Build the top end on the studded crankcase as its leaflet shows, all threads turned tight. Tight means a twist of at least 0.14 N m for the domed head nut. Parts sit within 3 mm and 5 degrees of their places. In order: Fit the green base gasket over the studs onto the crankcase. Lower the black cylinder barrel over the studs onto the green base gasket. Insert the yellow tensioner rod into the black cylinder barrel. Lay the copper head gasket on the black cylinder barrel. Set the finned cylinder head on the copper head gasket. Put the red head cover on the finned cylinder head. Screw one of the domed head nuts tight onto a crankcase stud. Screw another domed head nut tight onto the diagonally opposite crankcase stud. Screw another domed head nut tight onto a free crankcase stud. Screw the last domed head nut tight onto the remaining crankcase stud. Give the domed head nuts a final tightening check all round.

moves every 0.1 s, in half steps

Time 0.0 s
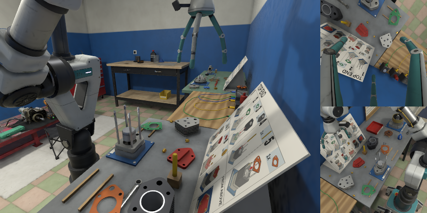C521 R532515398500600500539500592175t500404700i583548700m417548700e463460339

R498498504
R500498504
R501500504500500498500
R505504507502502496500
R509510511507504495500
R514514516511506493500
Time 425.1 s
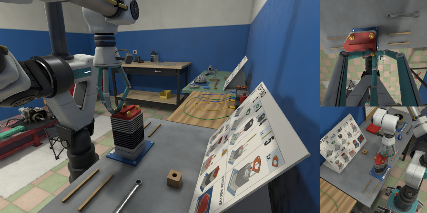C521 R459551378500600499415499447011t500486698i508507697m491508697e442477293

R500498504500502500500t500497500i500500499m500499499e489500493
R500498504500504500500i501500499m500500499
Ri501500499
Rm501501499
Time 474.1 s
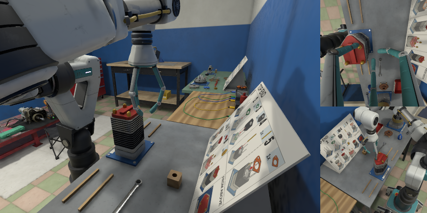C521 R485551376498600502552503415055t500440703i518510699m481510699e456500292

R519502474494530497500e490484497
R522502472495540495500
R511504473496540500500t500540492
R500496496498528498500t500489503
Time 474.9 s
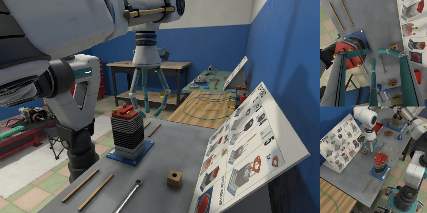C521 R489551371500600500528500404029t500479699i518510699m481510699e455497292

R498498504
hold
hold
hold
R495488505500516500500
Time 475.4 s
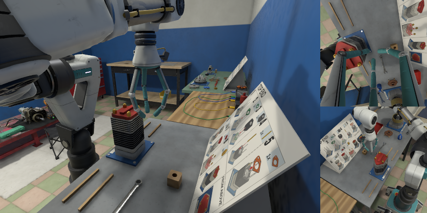C521 R489551371500600500528500404029t500479699i518510699m481510699e455497292

R489478509500534500500
R480470518500556500500
R469470526500574500500
R457478535500584500500e485456506
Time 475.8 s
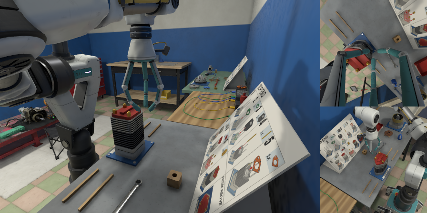C521 R486547374500600500498500400029t500479699i518510699m481510699e454493293

R451488540500588500500
R446496544500590500500
R446498544500590500500
R446500544500590500500e486452516
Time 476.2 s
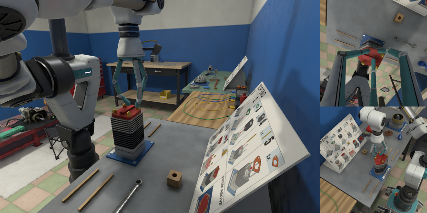C521 R476546381500600500445500417029t500479699i518510699m481510699e453484297

R446498544500590500500e483448520
R449498542500586500500e481446522
R453500539500578500500
R462502532500556500500
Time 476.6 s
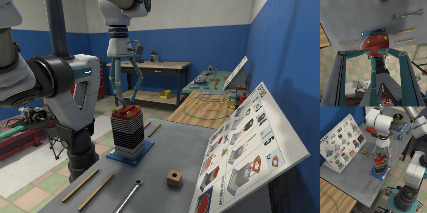C521 R466546389501600499408500461029t500479699i518510699m481510699e450473302

R471506525500532500500
R482504516
hold
hold
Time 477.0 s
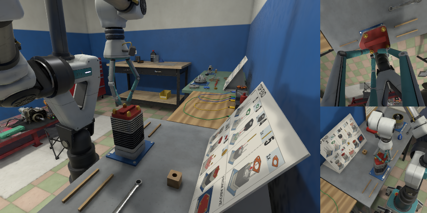C521 R463547391500600499405500470029t500479699i518510699m481510699e450470304

hold
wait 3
R500510502
R498520502500498500500
R498524502
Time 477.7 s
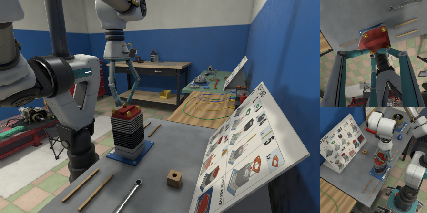C521 R463548391500600500405500470029t500479699i518510699m481510699e451471304

R498518502
R494510501
R490504501
R482500498
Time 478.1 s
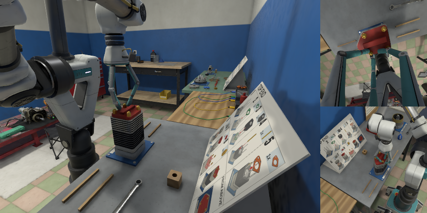C521 R463551391500600500405500469030t500478699i518510699m481510699e451472303

R474498495
R465498492
R457498489t500507499
R449500488t500512498
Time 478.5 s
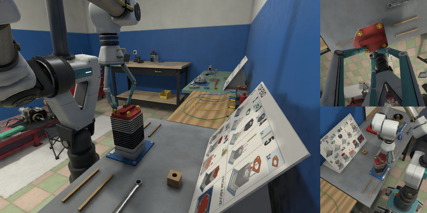C521 R459551389501600500405501469039t500464702i518510699m481510699e448472301

R445500485t500520496
R445502485t500529495
R445502485t500538493
R453502488t500548491
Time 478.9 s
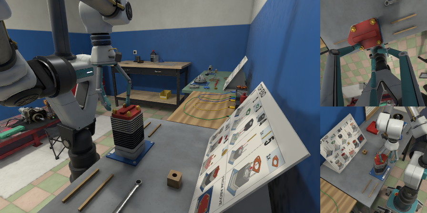C521 R454551388503600501405503470052t500445703i518510699m481510699e445471299

R461502489497502506500t500554490
R463502491499518508500e488496497
R463502491499536508500
R459502489497548506500
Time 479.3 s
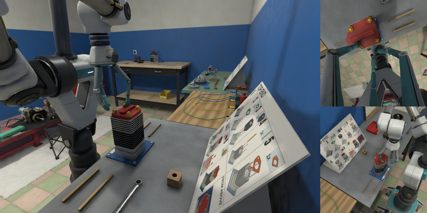C521 R453551388503600501403503476053t500442703i518510699m481510699e442470298

R460502485497550506500
R476498497500536500500t500519495
R498498504500518502500t500487504
Rt500483506
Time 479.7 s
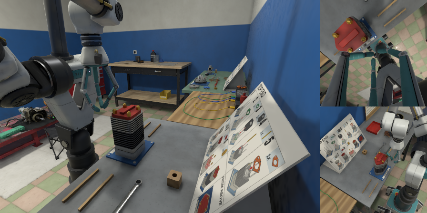C521 R447551386501600500400501503021t500492695i518510699m481510699e439467299

Rt500487504
hold
hold
hold
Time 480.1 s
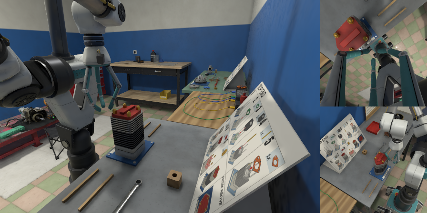C521 R448551387500600500400500503029t500479699i518510699m481510699e440466300

hold
hold
R504484497500484500500
R516470488500464500500
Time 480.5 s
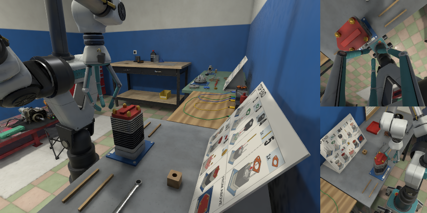C521 R448550386500600500400500498029t500479699i518510699m481510699e440467299

R531468474500440500500e496542463
R545478461500428500500
R545492461500440500500
R536502468500462500500
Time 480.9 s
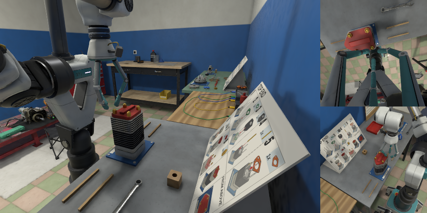C521 R456547379500600501408500460029t500479699i518510699m481510699e440475293

R520512482
R509520495
R500522502
R498518504
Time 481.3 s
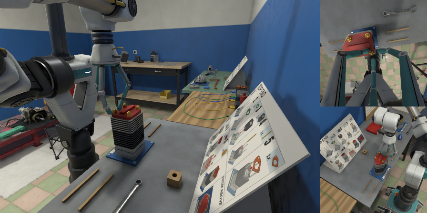C521 R458550377500600500410500456029t500479699i518510699m481510699e441479291

R494510503
R490504499
R482500496
R475498491
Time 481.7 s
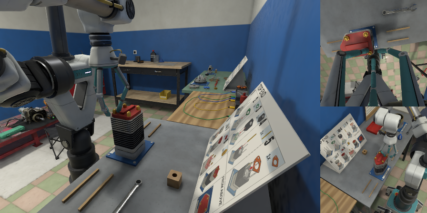C521 R456551377500600500410500457031t500476700i518510699m481510699e441480290

R467498488
R460498483t500507499
R454498480t500512498
R448500480t500520496e459506475
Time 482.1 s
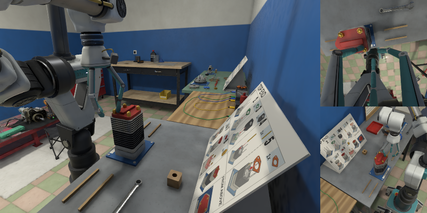C521 R451551374501600501410502457044t500456703i518510699m481510699e436481287

R446502477t500528495
R448502480t500538493
R456502483t500548491
R463502485495502505500t500554490
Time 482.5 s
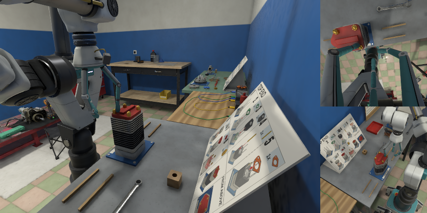C521 R448551373502600502410503457053t500443703i518510699m481510699e430481284

R465502486495516505500
R463502485497536506500
R460502485497548506500
R460502483497552506500
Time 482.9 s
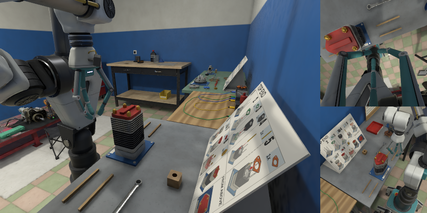C521 R443551371501600500402501478019t500494694i518510699m481510699e428480283

R482498498500536502500t500502500
Rt500484505
R505498507500504502500t500483505
R503498510t500490503
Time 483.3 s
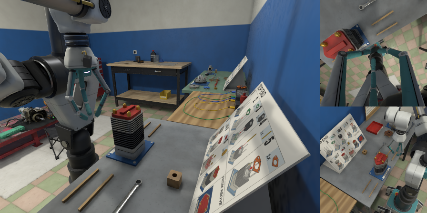C521 R442551371500600500401500490028t500481699i518510699m481510699e427478284

hold
hold
hold
R498498502
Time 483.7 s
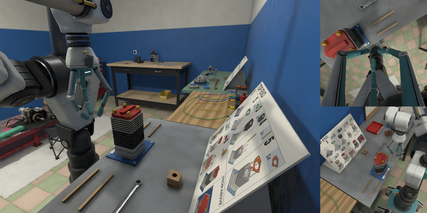C521 R443551371500600500401500490029t500479700i518510699m481510699e428478284

hold
R498498502
R498498502
hold
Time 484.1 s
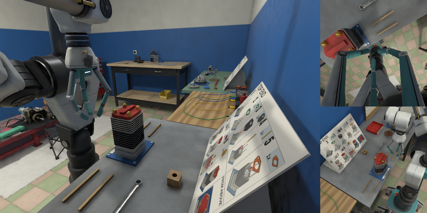C521 R443551371500600500401500490029t500479700i518510699m481510699e427478284

hold
hold
R498476504t500494500i505503500m495503500e480494496
R498452502t500489500i510506500m491506500
R502418498t500484500i514508500m487508500
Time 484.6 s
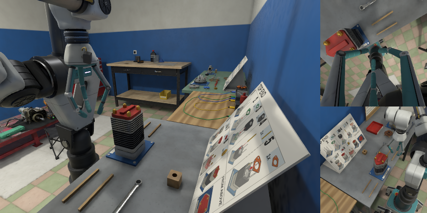C521 R443548371500600500401500490040t500473700i522513699m477513699e425476284

R507396493t500486500i513508500m487508500
R514382488e464480500
R516384484
R514402488
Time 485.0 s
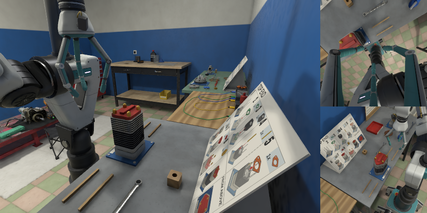C521 R445528368500600500401500490069t500459700i535521699m465520699e420472285

R509428491
R504460497
R502482500
hold
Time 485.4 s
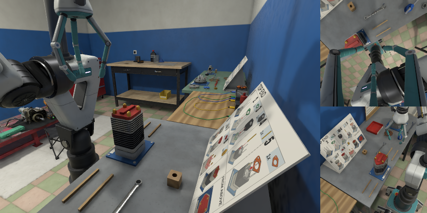C521 R446519367500600500401500489069t500459700i535521699m464520699e419470286

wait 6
R500500504
hold
hold
R500498504
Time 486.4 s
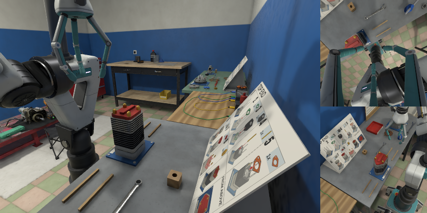C521 R446519367500600500401500490069t500459700i535521699m464520699e420470286

hold
hold
hold
hold
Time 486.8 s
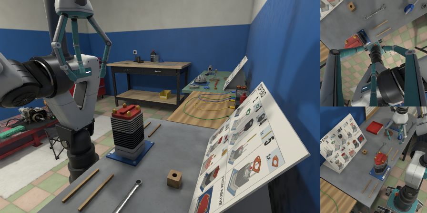C521 R446519367500600500401500490069t500459700i535521699m464520699e420470286

hold
hold
hold
hold
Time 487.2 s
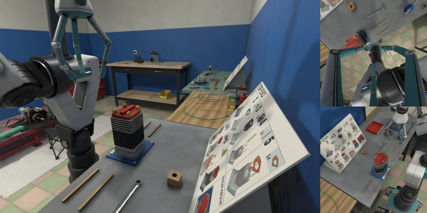C521 R446519367500600500401500490069t500459700i535521699m464520699e420470286

done
